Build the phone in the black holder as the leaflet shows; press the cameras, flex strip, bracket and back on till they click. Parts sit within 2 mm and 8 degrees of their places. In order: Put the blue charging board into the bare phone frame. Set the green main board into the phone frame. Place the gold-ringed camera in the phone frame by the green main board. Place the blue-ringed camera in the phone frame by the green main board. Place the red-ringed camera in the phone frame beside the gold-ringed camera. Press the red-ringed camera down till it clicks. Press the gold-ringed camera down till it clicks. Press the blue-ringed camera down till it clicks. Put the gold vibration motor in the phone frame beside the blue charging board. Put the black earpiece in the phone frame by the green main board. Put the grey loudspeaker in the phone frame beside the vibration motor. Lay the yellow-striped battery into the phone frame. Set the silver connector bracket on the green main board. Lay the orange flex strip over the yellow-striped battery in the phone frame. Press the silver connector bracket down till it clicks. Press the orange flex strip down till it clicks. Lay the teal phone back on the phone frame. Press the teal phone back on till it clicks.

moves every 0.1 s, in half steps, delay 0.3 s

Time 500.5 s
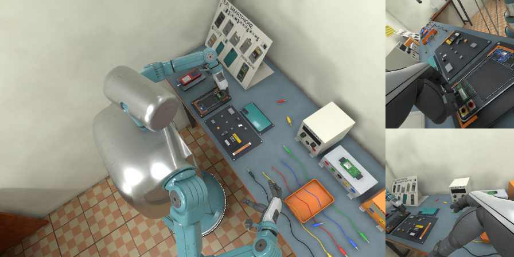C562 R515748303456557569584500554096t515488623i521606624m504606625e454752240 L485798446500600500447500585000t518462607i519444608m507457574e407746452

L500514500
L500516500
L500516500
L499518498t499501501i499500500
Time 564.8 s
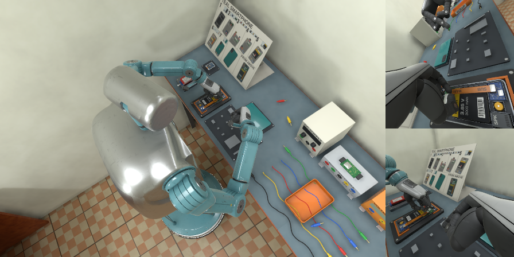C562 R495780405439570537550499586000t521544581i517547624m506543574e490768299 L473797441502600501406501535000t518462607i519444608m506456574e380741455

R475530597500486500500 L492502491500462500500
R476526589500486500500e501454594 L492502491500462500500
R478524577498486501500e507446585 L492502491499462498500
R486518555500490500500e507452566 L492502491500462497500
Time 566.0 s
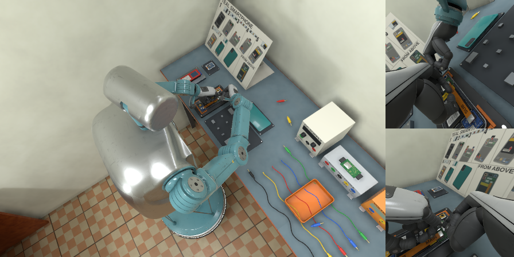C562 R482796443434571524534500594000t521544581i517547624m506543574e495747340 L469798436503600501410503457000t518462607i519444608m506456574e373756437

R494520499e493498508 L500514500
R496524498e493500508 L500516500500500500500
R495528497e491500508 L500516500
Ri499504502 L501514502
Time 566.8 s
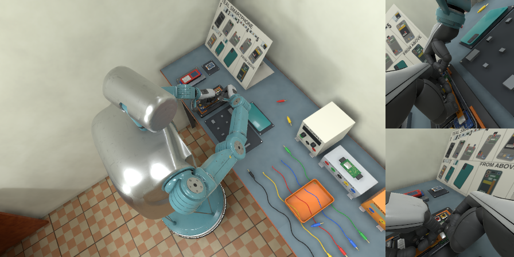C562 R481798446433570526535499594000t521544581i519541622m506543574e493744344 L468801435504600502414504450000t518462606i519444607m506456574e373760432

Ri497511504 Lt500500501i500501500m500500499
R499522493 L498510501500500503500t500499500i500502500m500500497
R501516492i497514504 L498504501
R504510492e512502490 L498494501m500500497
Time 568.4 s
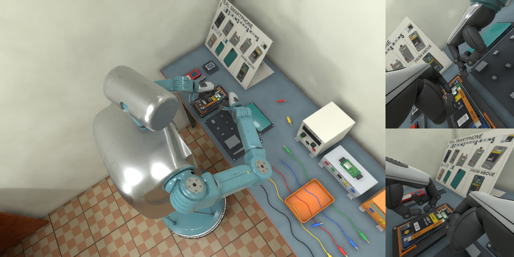C562 R483787425435571528539499592000t521545581i517548625m506543574e514743321 L468786435503600502414504450000t518462606i518444608m507457574e376757437

R507480464500502500500
R503490482
hold
hold
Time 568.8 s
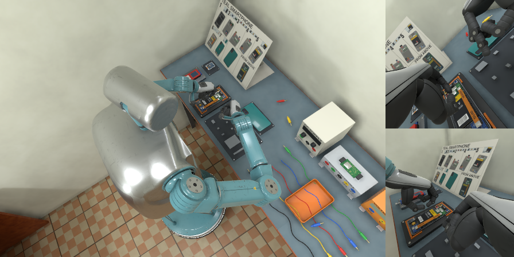C562 R485779411437571531544500590000t521545581i517548625m506543574e520743303 L468786435503600502414504450000t518462606i518444608m507457574e376757437

hold
R506494488501500502500 L513496494t500503500i500497500
R510488471501502502500 L528492487t500509501i499492500
R520478448501504504500 L551492477500498500500t499513501i498487500
R526470430502504506500 L569492470498498501500t499516501i498484500
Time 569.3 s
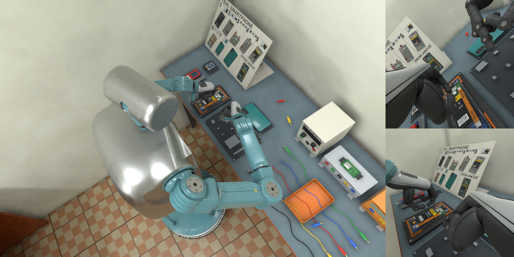C562 R485779409437571531544500590000t521545581i517548625m506543574e521743301 L468786436503600502414504450000t518462606i518444608m507457574e376757437

R530466416502504506500 L582494465t498516503i498483504
R532468412504504505500e513456405 L585498462498498501500t497517510i498483512
R532470410504504505500e509450403 L585504462t498516514i499483516
R531472411503504507500 L585508462500498500500t501518513i500487512
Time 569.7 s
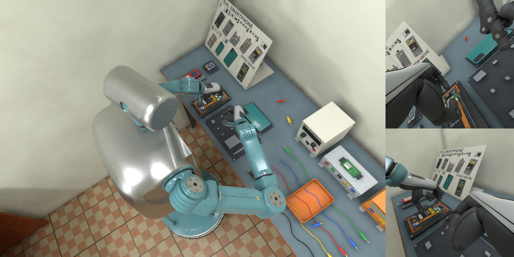C562 R489774400436569533546500589000t521545581i517548625m506543574e523740290 L478785431503600502414503449016t517475607i517431608m507457574e388762435

R531476411503502507500 L587514461t501511507i500491505
R532478412503502507500 L587518461498498501500t501506503
R532482412502504506500 L587524461t499502501i500498500e578484478
R532488412502504506500 L585526462t499502500e574476487
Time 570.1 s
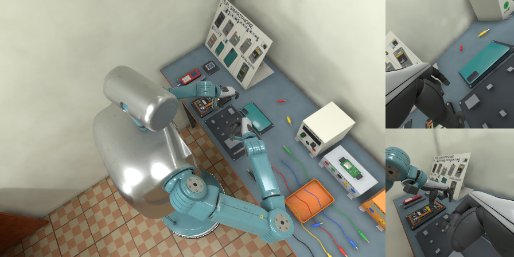C562 R495768381434566537549500587000t521545581i517548625m506543574e524731270 L495786424502600501415502448049t515496622i515408624m507457574e408765428

R531492411503504507500 L576528467500498500500e565478481
R529494412503504507500 L567528472
R528494421502502506500 L549524478
R524496431502502506500 L531518488
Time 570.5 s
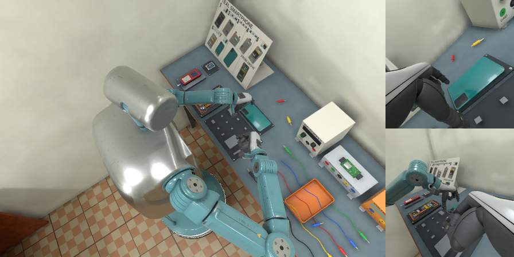C562 R502764363433562541552500586000t521545581i517548625m506543574e520720252 L513790416500600501415501447057t515503625i515404625m507457574e425762423

R518498449 L513512494
R512500467503500503500
R506500485501500502500 L500500500
hold
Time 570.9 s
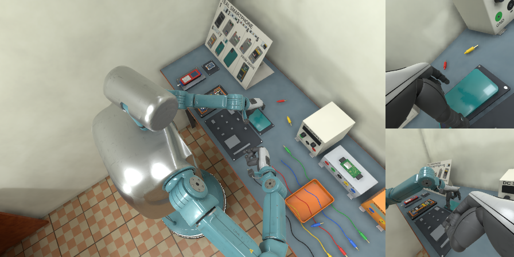C562 R508762346432558544554500584000t521545581i517548625m506543574e511712239 L524795411500600501416500446058t515503624i515403625m507457574e434759418

hold
hold
hold
L500510500498500501500
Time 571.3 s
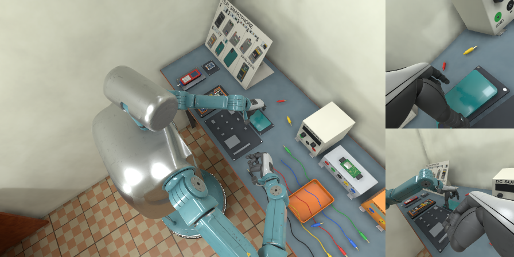C562 R510762342431557544554500584000t521545581i517548625m506543574e509710237 L525795411500600500416500446058t515504624i515403625m507457574e434759417

L500520500
L500522500
L500520500
L500516500
L500510500
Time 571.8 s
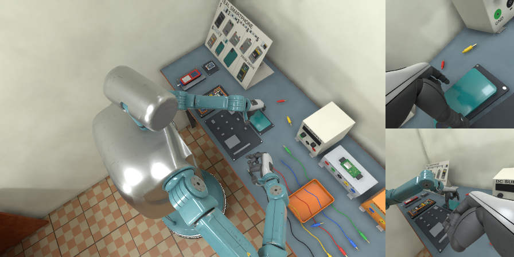C562 R510762342431557544554500584000t521545581i517548625m506543574e509710237 L525798411500600500416500446058t515504624i515403625m507457574e434759417

L500504500
L500504500
L500502500
Lt500495500i500505500
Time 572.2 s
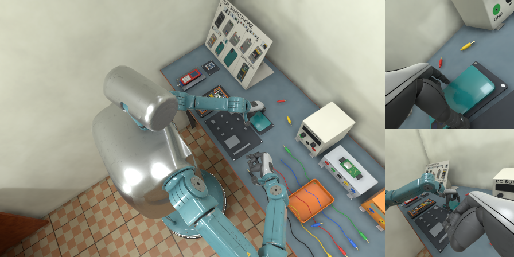C562 R510762342431557544554500584000t521545581i517548625m506543574e509710237 L525801411500600500416500446058t515504624i515403625m507457574e433760416

Lt500491498i500511493
Lt500489492i500510492
Lt500494498i500503501
Lt501492503i501506506m500500498
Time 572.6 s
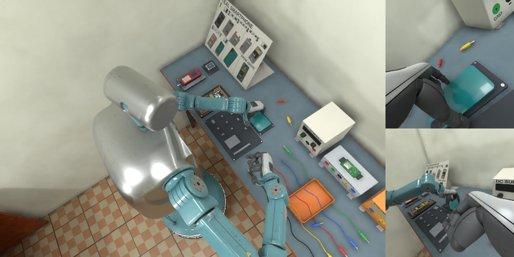C562 R510762342431557544554500584000t521545581i517548625m506543574e509710237 L525801411500600500416500446054t515501624i515407625m507457574e433760416

Lt500490505i501515506m500500497
Li501516501m500500497
Lt500487500i501515498m500500497
Lt501486500m500500497
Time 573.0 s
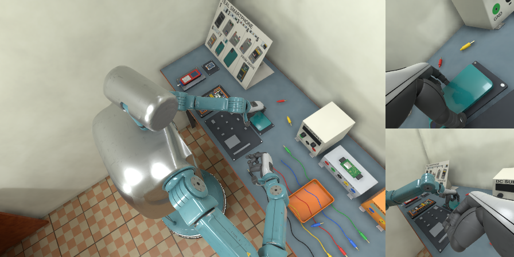C562 R510762342431557544554500584000t521545581i517548625m506543574e509710237 L525801411500600500416500446048t515496623i515410625m507457573e433760416

Li501513499m500500497
Lt501485500m500500497
hold
L500494500m500500497
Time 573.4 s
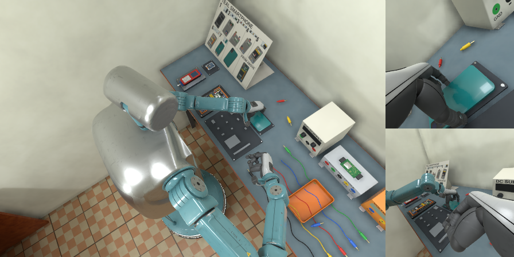C562 R510762342431557544554500584000t521545581i517548625m506543574e509710237 L525801411500600500416500446047t515497624i515412624m507457569e433760416

L500486500
L500478500m500500497
L498476501
L493480503500506500500
L485486507500512500500m500499499
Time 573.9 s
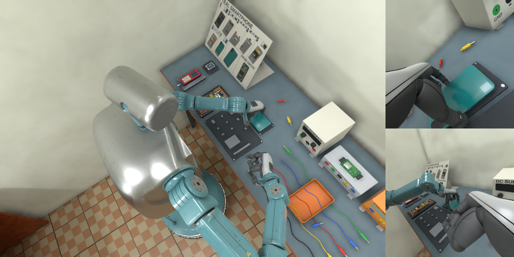C562 R510762342431557544554500584000t521545581i517548625m506543574e509710237 L525800411500600500416500446047t515496625i515412624m507457565e433760416

L473488514498522501500
L462486520498530501500
L456486525500536500500
L453486525500538500500
